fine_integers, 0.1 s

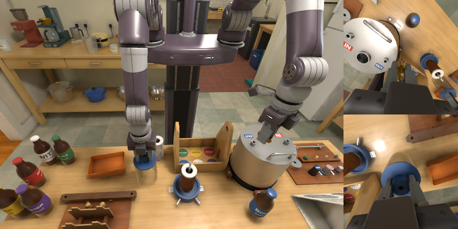R 476 -216 167, -1 0 -100, -4 -100 0, 37. L 524 183 316, -1 0 -100, 47 -88 -1, 18. Base. Camera 851 -145 695, -76 6 -64, 6 100 2
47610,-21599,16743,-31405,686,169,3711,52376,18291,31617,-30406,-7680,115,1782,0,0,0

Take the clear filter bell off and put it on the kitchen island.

47636,-21573,15296,-31407,673,87,48,52354,18311,31630,-30411,-7682,122,0,-16,2,2
